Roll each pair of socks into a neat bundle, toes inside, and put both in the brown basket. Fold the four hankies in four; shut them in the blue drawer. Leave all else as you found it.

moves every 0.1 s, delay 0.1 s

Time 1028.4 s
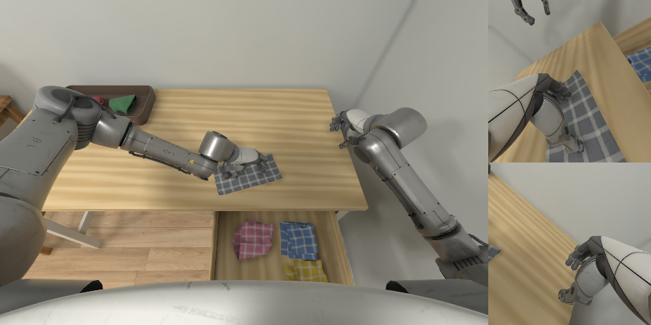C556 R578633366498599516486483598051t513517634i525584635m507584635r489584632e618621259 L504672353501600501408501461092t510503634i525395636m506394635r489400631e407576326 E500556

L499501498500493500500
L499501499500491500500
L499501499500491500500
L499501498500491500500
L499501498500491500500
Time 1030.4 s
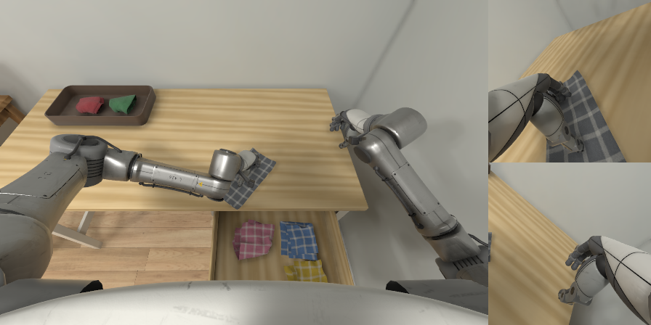C556 R578633366498599516486483598051t513517634i525584635m507584635r489584632e618621260 L503672351501600501450501414091t510503634i525395636m506395635r489400631e405597315 E500556

L499502497500491500500
L499502497500491500500
L499501496500491500500
L499501496500491500500
L499502496500491500500
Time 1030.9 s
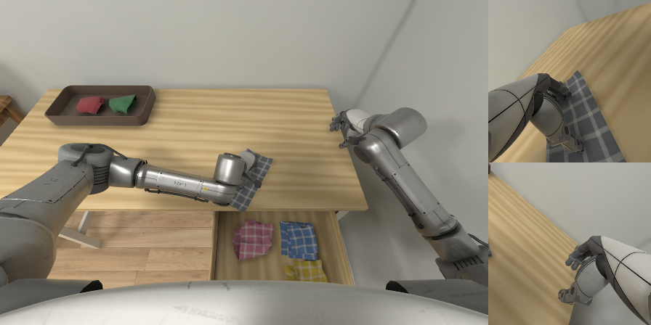C556 R578633366498599516486483598051t513517634i525584635m507584635r489584632e618621260 L503672350500600501465501406091t510503634i525395636m506395635r489400631e408602312 E500556

L499502495500491500500
L499501495500490500500
L499501493500491500500
L499501491500492500500
L499502490500493500500
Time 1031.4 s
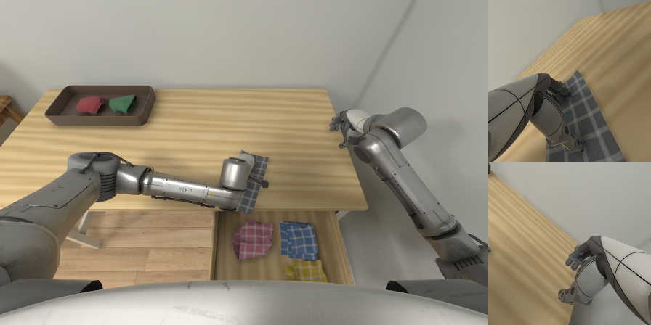C556 R578633366498599516486483598051t513517634i525584635m507584635r489584632e618621260 L503672348500600501481501402091t510502634i525395636m506395635r489400631e410607309 E500556

L499502488500495500500
L499501487500496500500
L500502487500496500500
L500502488500497500500
L499502491500498500500
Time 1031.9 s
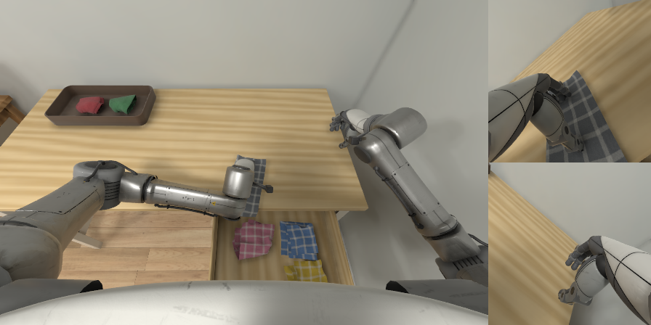C556 R578633366498599516486483598051t513517634i525584635m507584635r489584632e618621260 L503672343500600501490501401091t510502634i525395636m506395635r489400631e412611306 E500556

L499502494
hold
hold
hold
hold
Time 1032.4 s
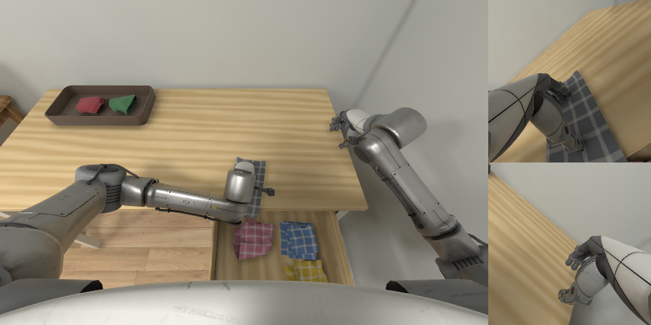C556 R578633366498599516486483598051t513517634i525584635m507584635r489584632e618621260 L502672341500600501491501400090t510502634i525395636m506395635r489400631e412612306 E500556

hold
L499495498t500496500i500503500m500503500
L499490496501500500500t500491501i499506500m500504500
L499484494504500499500t500485501i499509501m500505500r500501500
L499480491506500499500t500486500i500508500m500506500r500503500
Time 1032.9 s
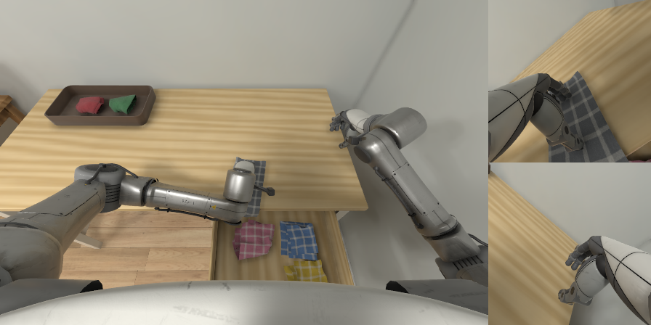C556 R578633366498599516486483598051t513517634i525584635m507584635r489584632e618621259 L502669340500600502491502400081t511496634i525400636m506398635r489400631e411612305 E500556

L498484490507500499500t500503499i500499499m500503500
Lt499505499i501500499m500504500r500505500
L499499498t500502499i500502499m500506500r500507500
Lt501494500i500508500m500509500r500510500
L499499499t502490500i500510500m500511500r500511500
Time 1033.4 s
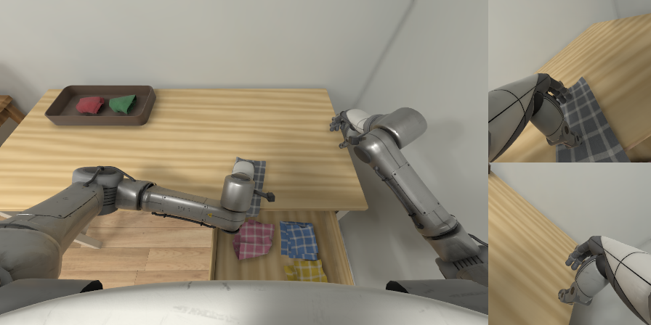C556 R578633366498599516486483598051t513517634i525584635m507584635r489584632e618621260 L502664338501600510491510401069t512492634i525405635m506406635r489408631e410612305 E500556

Lt502489500i500511500m500511500r500510500
Lt501495500i500507500m500502500r500503500
Lt500496500i500503500m500501500r500503500
Lt500502500m501500500r500501500
Lt500498500i500503500m500504500r500502500
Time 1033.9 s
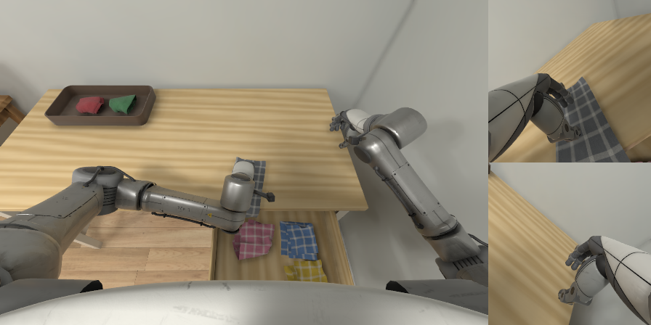C556 R578633366498599516486483598051t513517634i525584635m507584635r489584632e618621260 L502664338501600510491510401049t513481634i525417635m506416635r489419632e410612305 E500556

Lt500497500i500504500m500504500
Lt500495500i500502500m500501500
Lt501489499i500505500m500502500
L498498497502500500500t500499500i500501500m500500501
L497494493504501499500t500496499i500504500m500503500
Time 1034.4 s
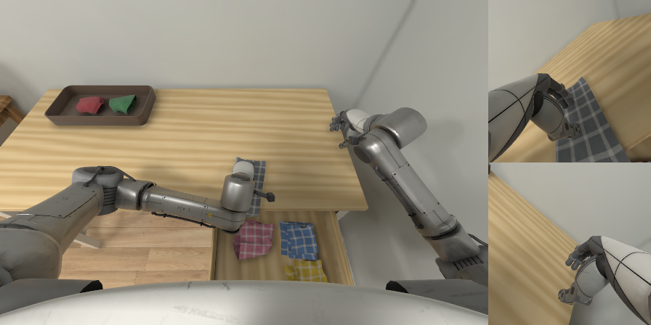C556 R578633366498599516486483598051t513517634i525584635m507584635r489584632e618621260 L502664337501599511491511401036t515474634i525422635m506419635r489419632e410612304 E500556

L495491487507501499500t499505500i500498500m500501500
L494489481510502499500
L493490477512502499500e493505491
L492492476513502499500e493505491
L493496475513502499500e494508489
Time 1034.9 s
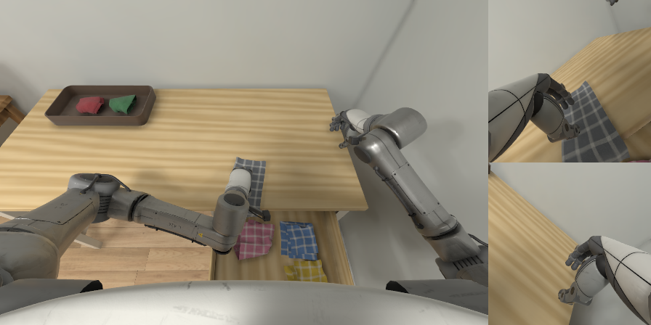C556 R578633366498599516486483598051t513517634i525584635m507584635r489584632e618621260 L499659329504596529488529405041t514478634i525420635m506421635r489419632e406615300 E500556

L493500474513502499500e495510486
L493502473513502498500e496511485
L493505472512502498500e497511484
L494506472512501498500e497514480
L494507473512501498500e496517472
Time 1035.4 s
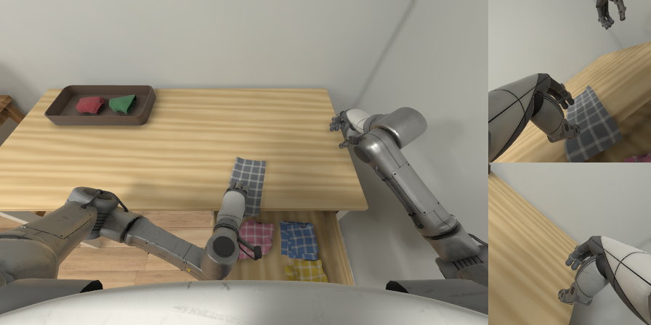C556 R578633366498599516486483598051t513517634i525584635m507584635r489584632e618621260 L496659315508586551486551415041t514478634i525420635m506420635r489419632e404621291 E500556

L495511474512501498500e495518467
L496515477511501498500e496517466
L497516481509501499500e498514473
L498513487506500499500
L499509492503500499500
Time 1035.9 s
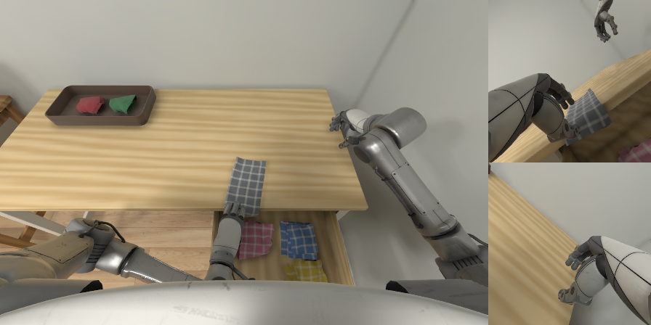C556 R578633366498599516486483598051t513517634i525584635m507584635r489584632e618621260 L495666305511575565487566426041t514478634i525420635m506420635r489419632e403630276 E500556

hold
hold
hold
L499501499t499504500i500496500m500496500r500496500
L499503500502500500500t499507500i500493500m500492500r500493500
L498505500503500500500t498510500i500490500m500489500r500490500
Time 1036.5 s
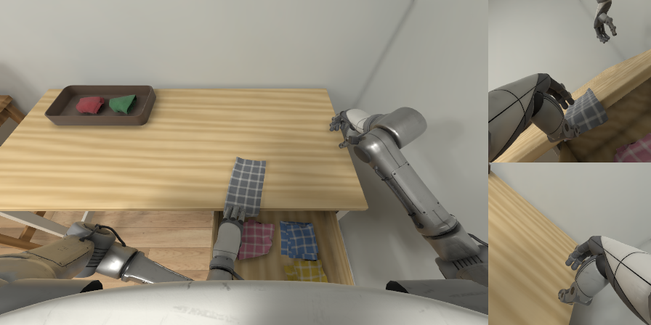C556 R578633366498599516486483598051t513517634i525584635m507584635r489584632e618621260 L495668305512574566487567427045t514480634i525418635m506418635r489417632e404630275 E500556

L498505500503500499500t498511500i500489500m500489500r500489500
L499505500502500499500t498511500i500489500m500489500r500489500
L499505500502500500500m500493500
L499505500503500500500
L499505501503500499500
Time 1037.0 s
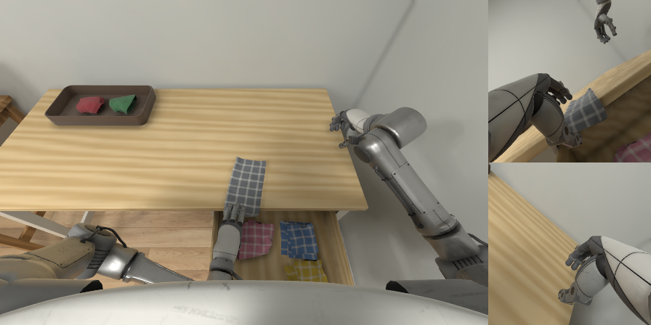C556 R578633366498599516486483598051t513517634i525584635m507584635r489584632e618621260 L494670305512570570488571431075t511495634i525403635m506403635r489402632e404631274 E500556

L499505501503500499500
L499505501503500499500
L499505501503500499500
L499505502503500500500
L499505502503500500500
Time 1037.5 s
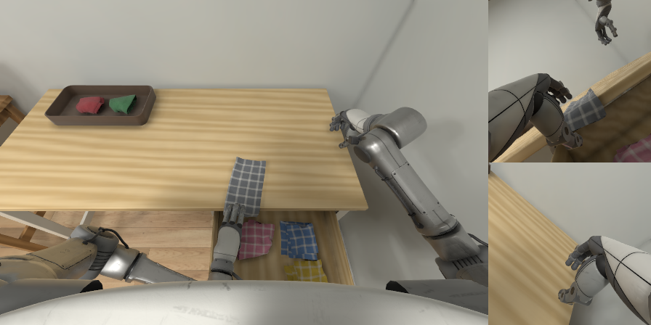C556 R578633366498599516486483598051t513517634i525584635m507584635r489584632e618621260 L494673307513566574489575435076t511495634i525403635m506403635r489402632e406632274 E500556

L500504501503500499500
L500504501502500499500
L500504502502500500500
L499504503502500500500
L499504503502500499500
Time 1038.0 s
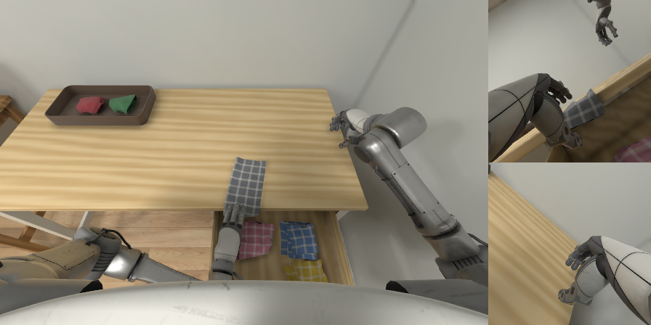C556 R578633366498599516486483598051t513517634i525584635m507584635r489584632e618621260 L494676308513562577489578439076t511495634i525403635m506403635r489402632e407632273 E500556

L500504504
R499500500 L499500500500500500500
hold
hold
hold
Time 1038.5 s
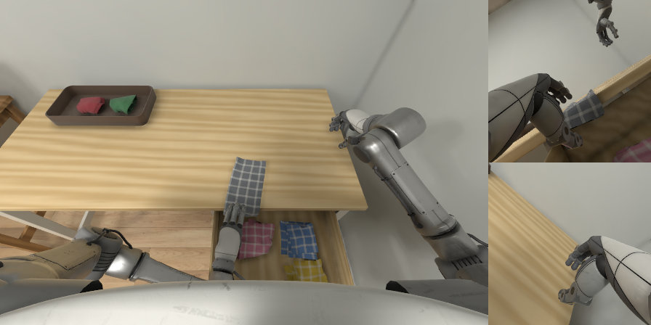C555 R578633367498599516486483598051t513517634i525584635m507584635r489584632e618621261 L495676309514562577490579439076t511495634i525403635m506403635r489402632e407632274 E500556

hold
L500498500500500500500
L500495500
L500491499
L499490498
hold
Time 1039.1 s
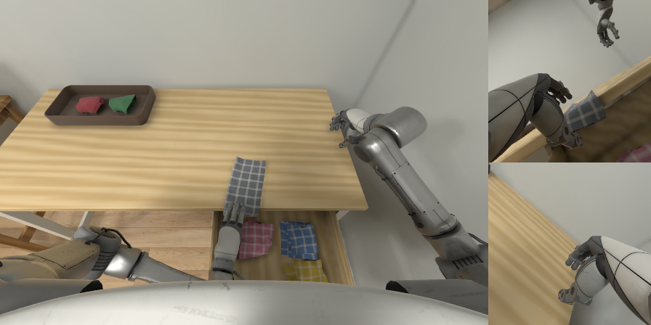C556 R578632366498599516486483598051t513517634i525584635m507584635r489584632e618620260 L495673308514562577490578439076t511495634i525403635m506403635r489402632e406632274 E500556

hold
hold
L500500500
L499498499t500497500i500502500m500502500r500501500
L499493499498500500500t500498500i500501500m500501500r500505500
L500487501495500501500t500494500i500503500m500502500
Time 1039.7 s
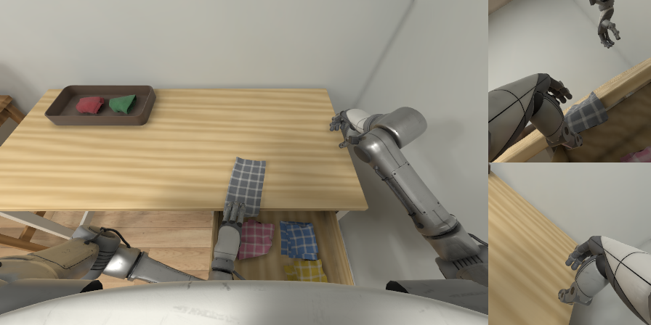C556 R578632366498599516486483598051t513517634i525584635m507584635r489584632e618621260 L495672308514563576490578438074t511494634i525404635m506404635r489403632e405631274 E500556

L500480504492500502500t500498500r500500499
L500476505489500503500i500501500r500501500
L501477507488500503500t500494500i500504500m500503500e494492512
L501481510488500502500t500499500i500502500m500501500e496492514
L502485512487500502500t500498500i500502500m500501500e498492512
